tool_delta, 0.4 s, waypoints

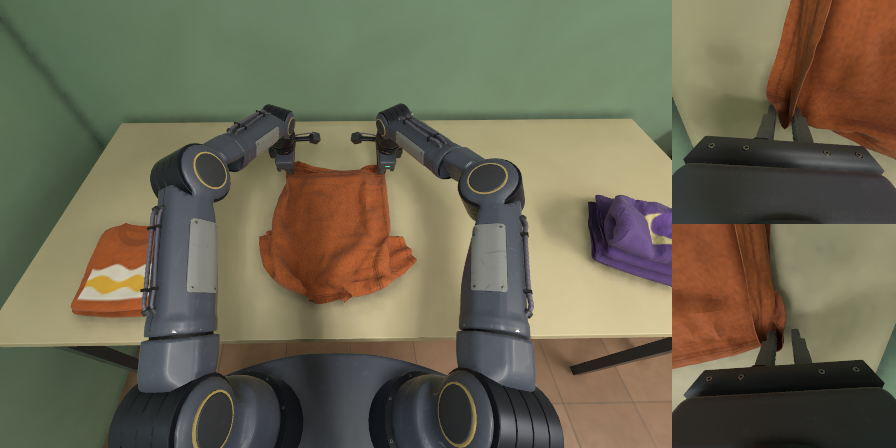R 140 657 687, 0 95 30, 0 -30 95, 21. L -142 656 685, 0 95 30, 1 30 -95, 21. Base. Head 0 54. Camera 680, 0 81 58, 100 0 0

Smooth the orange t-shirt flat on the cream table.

R499516494491500500502 L499484495508500500501 E500499
